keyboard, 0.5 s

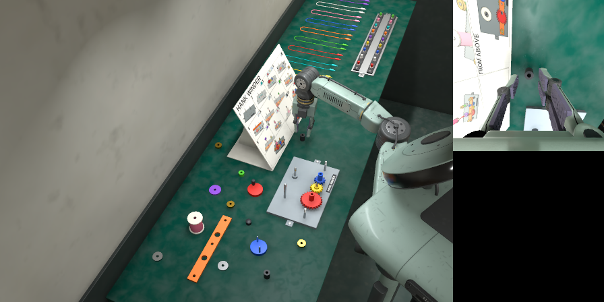R 219 1302 1330, 0 100 0, 94 0 -34, 38. Base. Camera 1361, -4 73 69, 100 6 0

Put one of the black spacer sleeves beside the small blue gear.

> f29 x11
